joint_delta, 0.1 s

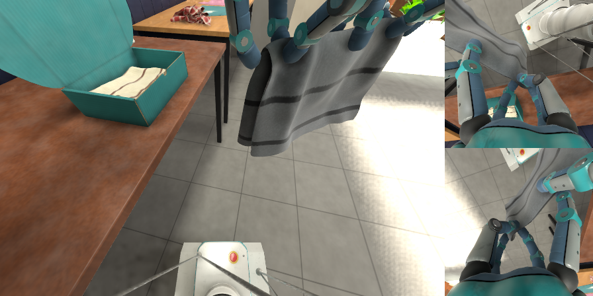R joints 104 61 -97 125 102 -69 63, 361 -186 241, 1 0 -100, 96 29 1, 0, tips 0 -8 121, 76 0 122, 0 6 119, -33 0 124. L joints 113 18 -90 103 -71 69 -60, 295 -57 241, -1 1 -100, -95 -30 1, 0, tips 0 4 121, 76 0 122, 0 -9 121, -33 0 124. Torso joints 500. Base. Head 0 52. Camera 152 -1 286, 62 0 -79, 0 -100 0

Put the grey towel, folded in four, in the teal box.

R500502500502499500499499t500510494i500500500m500486491r501500500 L501498500498501501500500t500489493i500500500m500519488r500500500 B501500498 E500500
